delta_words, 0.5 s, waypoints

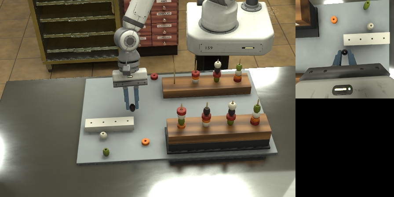R -90 972 1091, 3 93 -37, -100 0 -8, 19. Camera 1930, -3 65 76, 100 4 0

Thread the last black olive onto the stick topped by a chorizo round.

R right 71 up 68 away 57 ccw 11 close 2
